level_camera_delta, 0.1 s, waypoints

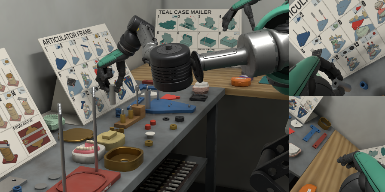R 373 247 1873, 0 100 0, -93 0 38, 96, tips 15 -12 123, 21 106 124, 4 106 125, -13 107 122, -28 104 102. L -106 372 1439, 0 100 0, 94 0 -34, 12, tips 15 -33 124, 24 -60 125, 6 -61 125, -10 -43 56, -22 -42 51. Base. Camera 479, 0 27 96, 100 1 0

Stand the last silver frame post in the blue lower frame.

R500500501 L568469583500500501488t500490497i499504499m500505498r500500500l501501501 B500499500
